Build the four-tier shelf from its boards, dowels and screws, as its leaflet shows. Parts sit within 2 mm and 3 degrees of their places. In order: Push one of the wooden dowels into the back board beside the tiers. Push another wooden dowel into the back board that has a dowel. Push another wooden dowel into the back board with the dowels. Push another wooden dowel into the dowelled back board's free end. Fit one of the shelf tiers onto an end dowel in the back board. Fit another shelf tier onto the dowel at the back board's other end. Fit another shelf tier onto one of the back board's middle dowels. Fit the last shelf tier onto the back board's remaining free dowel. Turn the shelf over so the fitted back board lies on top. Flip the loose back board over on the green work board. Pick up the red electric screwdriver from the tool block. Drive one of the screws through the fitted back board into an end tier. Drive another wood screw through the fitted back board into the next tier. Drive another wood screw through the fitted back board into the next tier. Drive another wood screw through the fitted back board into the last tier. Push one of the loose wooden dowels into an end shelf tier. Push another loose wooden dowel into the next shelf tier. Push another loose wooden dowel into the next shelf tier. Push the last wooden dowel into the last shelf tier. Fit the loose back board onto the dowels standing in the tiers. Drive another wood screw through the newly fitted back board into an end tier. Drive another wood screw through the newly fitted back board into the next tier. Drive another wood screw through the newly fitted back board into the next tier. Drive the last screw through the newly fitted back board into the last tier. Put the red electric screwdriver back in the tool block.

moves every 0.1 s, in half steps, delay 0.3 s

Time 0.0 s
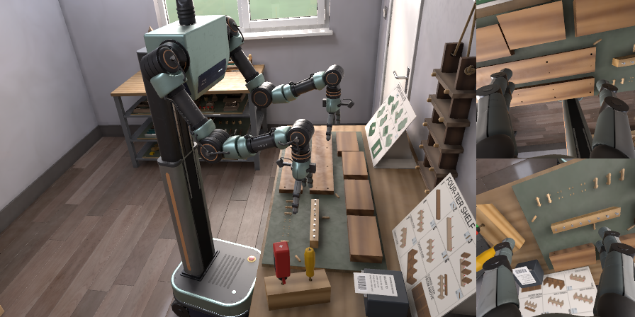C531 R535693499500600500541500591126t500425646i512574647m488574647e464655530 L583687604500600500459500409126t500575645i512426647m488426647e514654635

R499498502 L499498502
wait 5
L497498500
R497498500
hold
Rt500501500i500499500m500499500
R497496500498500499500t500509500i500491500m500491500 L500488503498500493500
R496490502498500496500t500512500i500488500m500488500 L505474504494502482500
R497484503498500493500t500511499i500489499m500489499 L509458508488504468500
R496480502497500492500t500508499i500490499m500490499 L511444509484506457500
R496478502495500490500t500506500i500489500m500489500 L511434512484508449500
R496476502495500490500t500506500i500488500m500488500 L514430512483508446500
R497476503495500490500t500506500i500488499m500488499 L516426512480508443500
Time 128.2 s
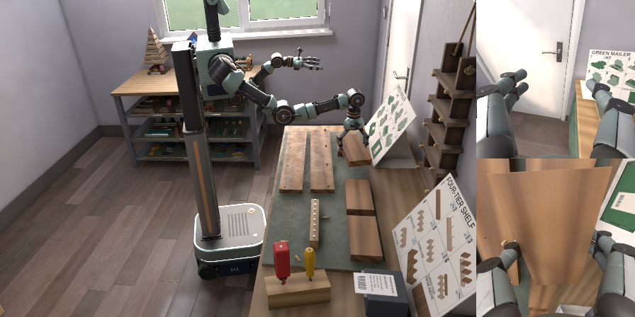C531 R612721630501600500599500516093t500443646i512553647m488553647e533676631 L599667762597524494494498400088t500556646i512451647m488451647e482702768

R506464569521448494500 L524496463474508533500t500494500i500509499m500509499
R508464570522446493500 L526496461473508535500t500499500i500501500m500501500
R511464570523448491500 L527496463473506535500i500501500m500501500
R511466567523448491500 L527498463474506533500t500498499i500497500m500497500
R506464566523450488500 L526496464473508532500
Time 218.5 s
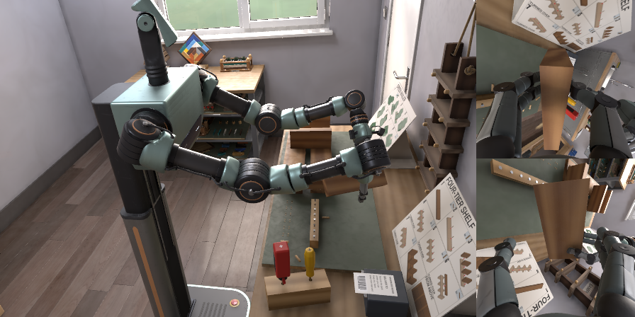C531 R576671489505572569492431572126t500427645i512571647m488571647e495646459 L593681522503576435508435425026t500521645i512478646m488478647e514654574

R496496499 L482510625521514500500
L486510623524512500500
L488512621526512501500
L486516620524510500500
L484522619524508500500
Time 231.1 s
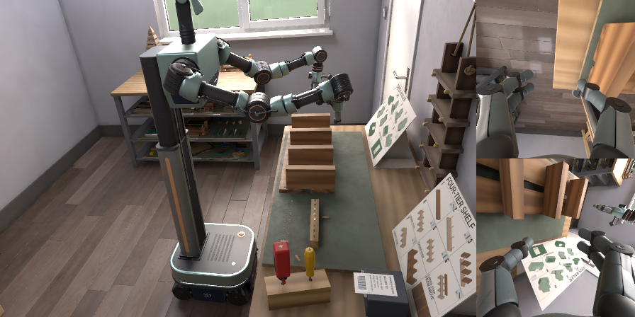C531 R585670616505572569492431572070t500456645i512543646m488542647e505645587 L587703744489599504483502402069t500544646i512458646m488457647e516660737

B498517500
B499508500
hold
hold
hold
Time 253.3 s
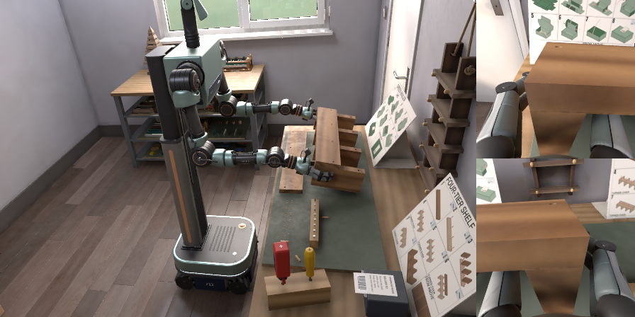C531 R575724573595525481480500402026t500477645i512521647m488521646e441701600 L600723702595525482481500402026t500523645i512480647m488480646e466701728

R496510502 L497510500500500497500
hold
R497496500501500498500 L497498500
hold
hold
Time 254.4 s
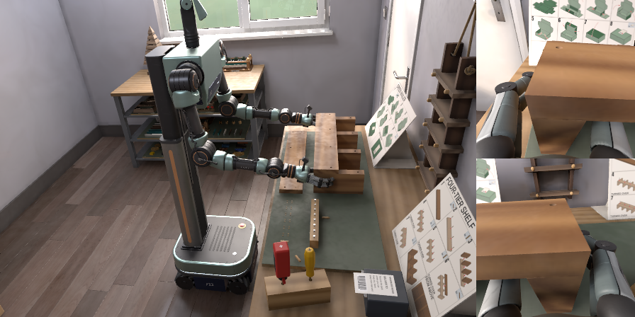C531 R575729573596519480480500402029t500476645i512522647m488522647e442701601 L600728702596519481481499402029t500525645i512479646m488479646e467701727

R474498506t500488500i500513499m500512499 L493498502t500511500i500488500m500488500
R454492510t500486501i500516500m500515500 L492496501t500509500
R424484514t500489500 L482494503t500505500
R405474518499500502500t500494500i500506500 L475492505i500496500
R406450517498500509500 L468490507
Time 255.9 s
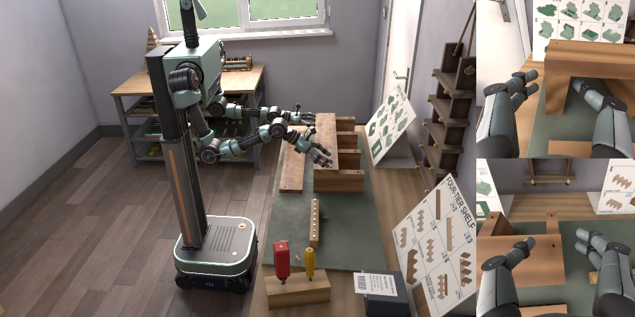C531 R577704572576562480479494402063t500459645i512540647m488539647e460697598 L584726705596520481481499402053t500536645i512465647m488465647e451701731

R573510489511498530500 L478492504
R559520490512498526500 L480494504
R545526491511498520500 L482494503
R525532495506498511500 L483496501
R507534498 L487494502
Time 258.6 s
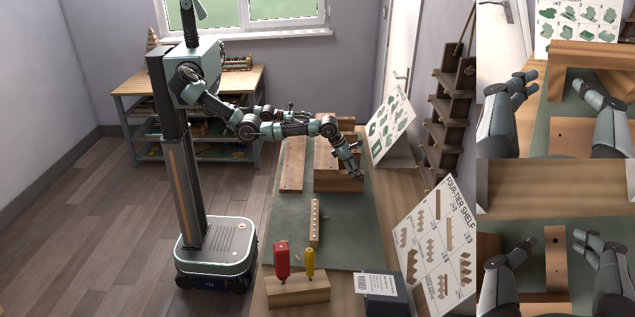C531 R601721568549587491482500402052t500465645i512534647m488534647e494671591 L576724707596519481481499402053t500536645i512465647m488465647e443700734

Rt500505500i500494500m500495500
Rt500505500i500494500m500495500
Rt500505500i500494500m500495500
Rt500505500i500494500m500495500
Rt500505500i500494500m500495500
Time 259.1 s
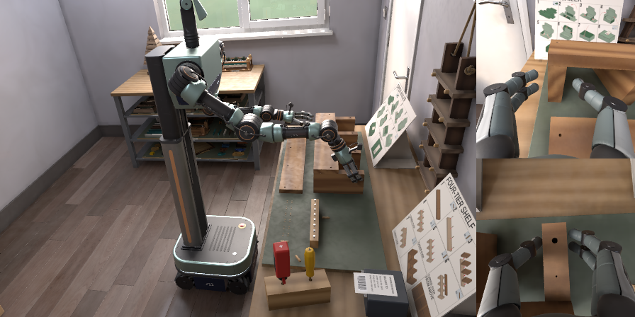C531 R601724568549587490481500402037t500472645i512526647m488527647e494671591 L576724707596519481481499402053t500536645i512465647m488465647e443700734

Rt500499500i500499500m500495500
Rt500503499i500497499m500498499
Rt500510497i500492497m500494498
Rt500516495i500489496m500491497
Rt500517494i500488496m500489497
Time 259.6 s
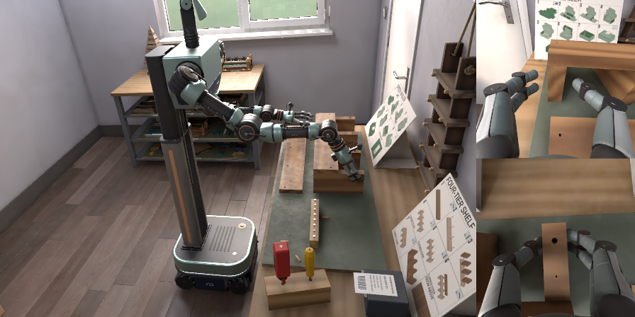C531 R601724568549587490481500402031t500474646i512522647m488522647e494671591 L576724707596519481481499402053t500536645i512465647m488465647e443700734

Ri500488496
hold
R498496499
R498496496
R497496495
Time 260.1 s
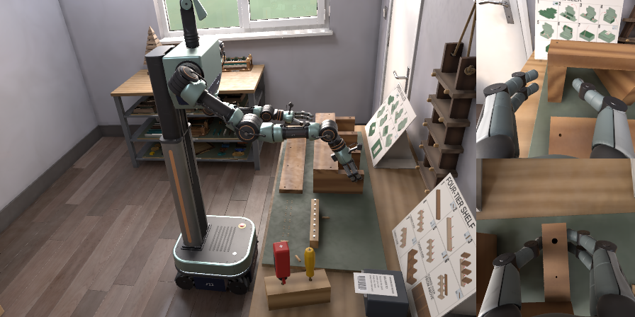C531 R601724568549587490481500402028t500477645i512521647m488522646e494671592 L576724707596519481481499402053t500536645i512465647m488465647e443700734

hold
hold
hold
R497496497
hold
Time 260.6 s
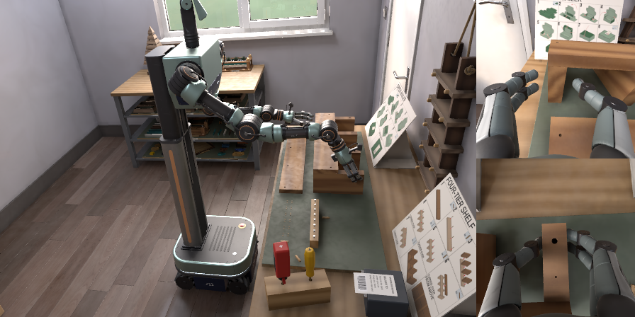C531 R601724567549587490481500402028t500477645i512521647m488521646e494671591 L576724707596519481481499402053t500536645i512465647m488465647e443700734

hold
hold
hold
R497496500500498500500
hold
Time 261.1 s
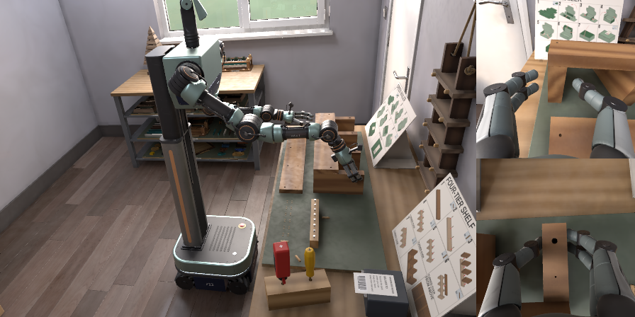C531 R601724567549587490481500402028t500476645i512521647m488521646e494671591 L576724707596519481481499402053t500536645i512465647m488465647e443700734

Rt500515495m500490497
Rt500507498i500494499m500495499 L494484500501500498500
Rt500499500i500501500m500501500 L490464502501502496500
R497494500t500499500i500502500m500502500 L492438503501502493500
R497494500t500498500i500503500m500503500 L497416503502502491500
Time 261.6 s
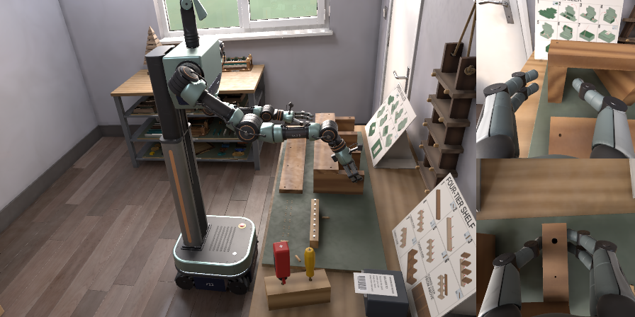C531 R601724567549587491481500402028t500476645i512522647m488521646e494671591 L576723707596519481481500402053t500536645i512465647m488465647e442700734

R497494500t500497500i500504500m500504500 L504400501504502490500
R497494500t500491500i500509500m500509500 L514392499502502489500
Rt500484500i500516500m500516500 L520394499502502489500
R497494503t500478500i500522500m500522500 L520390499502502489500
R497486503t500475500i500526500m500526500 L520390499502502489500
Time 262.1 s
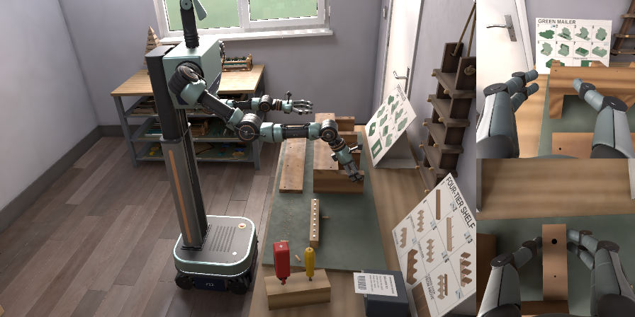C531 R601723567549587491482500402039t500471646i512527647m488527647e494671591 L577702707597512479479503402053t500536645i512465647m488465647e443700738

R496476502t500475500i500527500m500528500 L520390499500500487500
R497470500t500481500i500522499m500522499 L518402500502500489500
R497468500t500488499m500513499 L517414499502500491500
R500466500t500493499 L511432499501500493500
R497468500 L506450500501500493500
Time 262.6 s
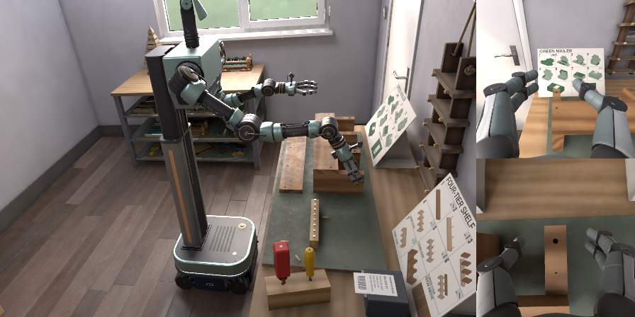C531 R601719567549587491482500402111t500436646i512563648m488564647e494671591 L582675707598503479478507403053t500536645i512465647m488465647e454700742

R497466500t500499500 L503468500
R497468500
R497468500
R497474500
R497478500
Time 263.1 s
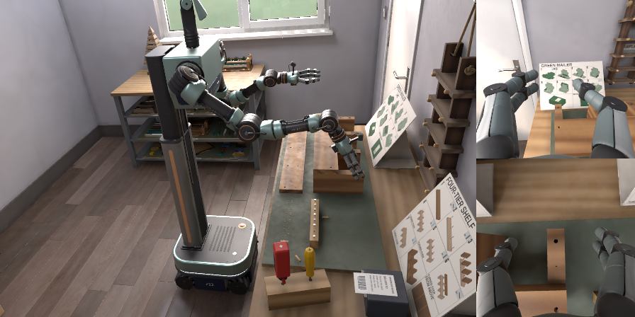C531 R601711567549587491482500402122t500430646i512569647m488569647e495670591 L585663706598499478479508403053t500536645i512465647m488465647e460700743

R498482499
R497488500
hold
hold
hold
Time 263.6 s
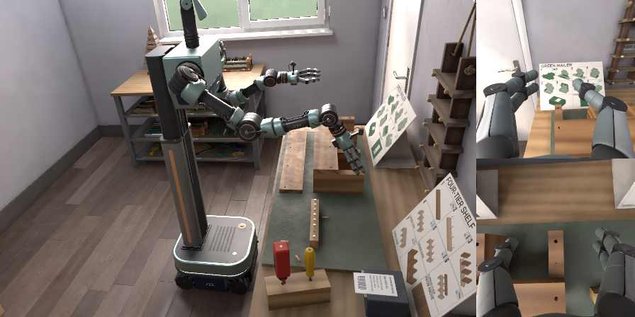C531 R601707567549587491482500402122t500430646i512569647m488569647e495669590 L585663706598499478479508403053t500536645i512465647m488465647e460700743

R499494502 L497494500
R499486502e503482500 L497486500e504488501
R498472499e503468500 L499472502e502474501
R497458500e503456500 L497460500e502460501
R496450499e503452500 L497450500e506456500
R497442500e506450500 L497442500e510454501
R497446500e504450498 L497446500e507456501
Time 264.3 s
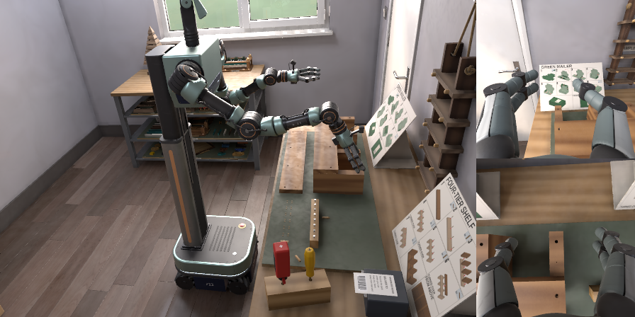C531 R601703567549587491482500402122t500430646i512569647m488569647e496665590 L585660706598499478479508403053t500536645i512465647m488465647e460695743

R497454500e503452500 L497454500e503456500
R497454500e503452500 L497454500e504456498
R497454500e503452500 L497454500e503456497
R497454500e503452500 L497454500e501456498
R497456500e503452500 L497456500e501456498
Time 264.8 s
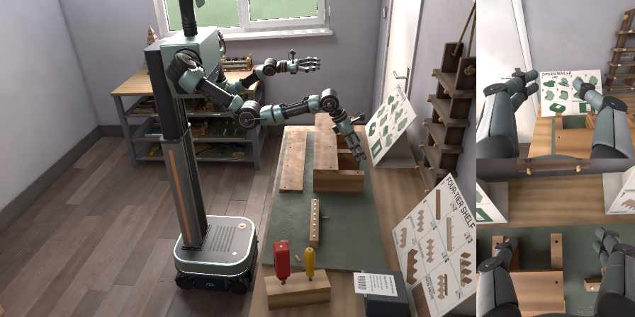C531 R601690567549587491482500402122t500430646i512569647m488569647e496653590 L585647706598499478478508403053t500536645i512465647m488465647e461683743

R497456500e503452500 L497456500e501456498
R497452500e503452500 L497454500e504456498
R497454500e503454500 L497454500e504456498
R497456500e503454500 L497456500e504458498
R497456500e503454500 L497456500e503458500
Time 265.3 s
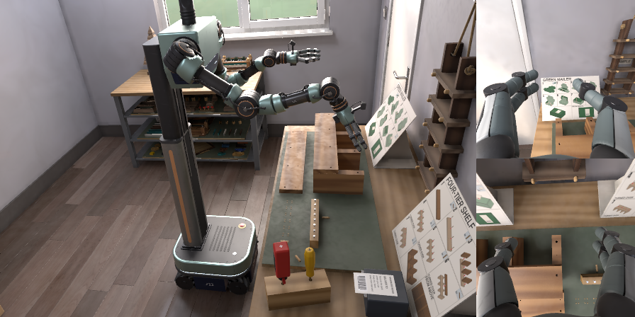C531 R601678567549587491482500402122t500430646i512569647m488569647e496641590 L585635706598499478478508403053t500536645i512465647m488465647e461672743

R497456500e503452500 L497456500e501456498
R497460500e503454500 L497460500e500456497
R496468502e502456501 L497470500e495460496
R497480500e502470501 L497480500e498474496
R497492500 L497492500
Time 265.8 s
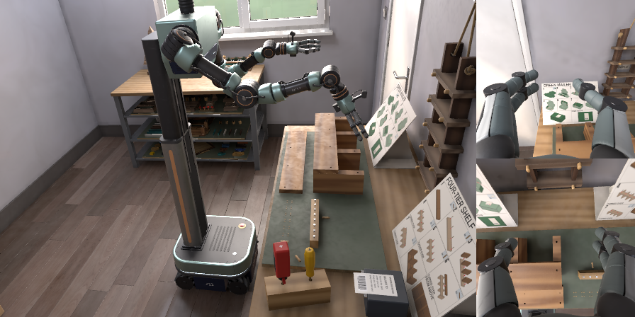C531 R601667567549587491482500402122t500430646i512569647m488569647e496630590 L585624706598499478478508403053t500536645i512465647m488465647e461661743

hold
hold
hold
hold
B499502504
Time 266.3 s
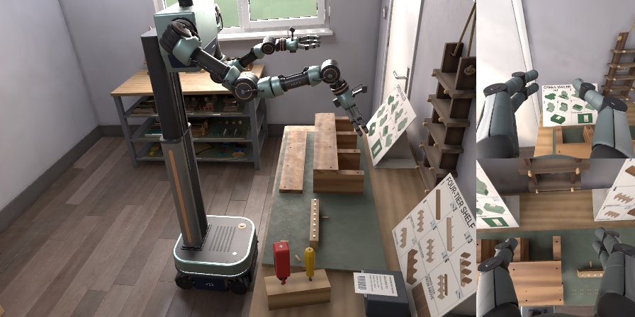C531 R601664567549587491482500402122t500430646i512569647m488569647e495627590 L585621706598499478479508403053t500536645i512465647m488465647e460657743

B494509516
B487520534
B481529550
B476535561
B476535562
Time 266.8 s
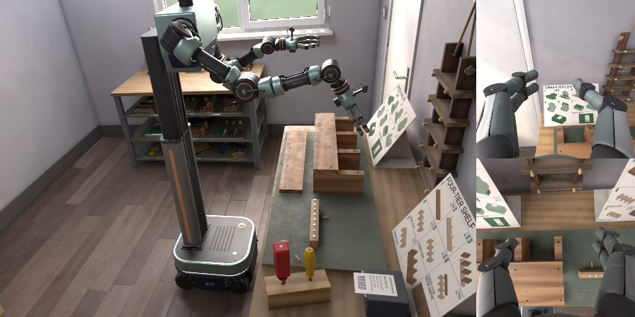C531 R603665573549587493485500401122t500430646i512569647m488569647e497627597 L583621711598499481481509402053t500536645i512465647m488465647e455657748

B478532556
B484524543
B490514526
hold
hold
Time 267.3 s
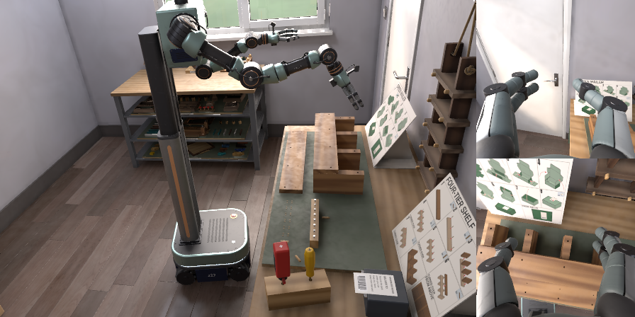C531 R609663633550587502505499400122t500430646i512569647m488569647e501627631 L560621765600498501501508400053t500536645i512465647m488465647e430657770

hold
hold
hold
hold
hold
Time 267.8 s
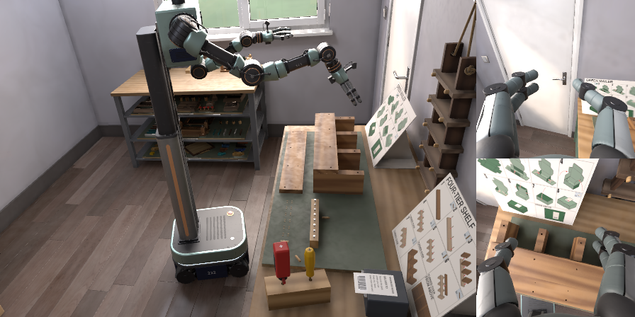C531 R610665636550587504508500400122t500430646i512569647m488569647e502627633 L559621766600499504504509400053t500536645i512465647m488465647e428657771

hold
hold
hold
R477514499496490505500
R452528501492480509500
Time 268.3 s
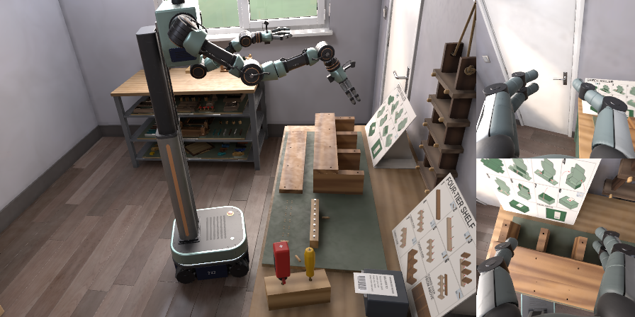C531 R609664638550587504508500400122t500430646i512569647m488569647e502627633 L557621768600499504504508400053t500536645i512465647m488465647e428657771

R426548500488468514500
R412556498487460515500
R399568497486456517500
R396570498484454518500
R395572499486452519500
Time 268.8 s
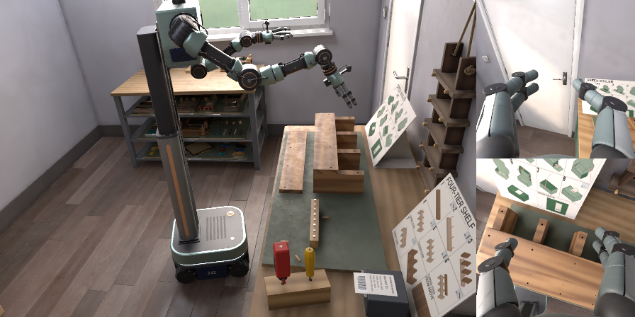C531 R599672638543590506524495403122t500430646i512569647m488569647e494636631 L558621768600499504504508400053t500536645i512465647m488465647e428657771

R397570500486452519500
R394572501486450519500
R394572503486450519500
R398572502486452517500
R402580503486450517500
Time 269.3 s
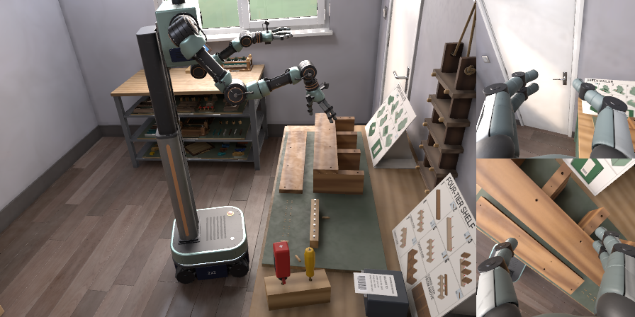C531 R572691638524597508563490423122t500430646i512569647m488569647e477649630 L558621768600499504504508400053t500536645i512465647m488465647e428657771

R419594499487446518500
R442606497488444516500
R471602494491454513500
R490590494494466510500
R500568494498482506500
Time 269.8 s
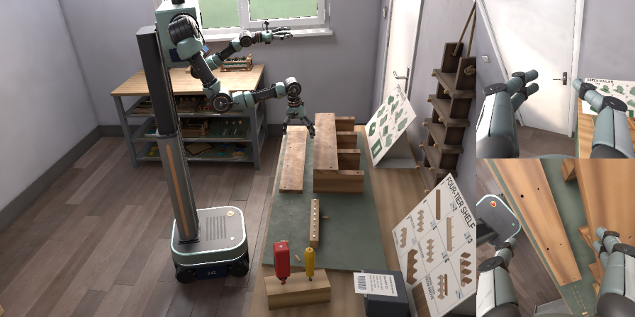C531 R548712638506600503592495461122t500430646i512569647m488569647e465655632 L557621768600499504504508400053t500536645i512465647m488465647e428657771

R500548497
R498524499
R497506500
hold
hold
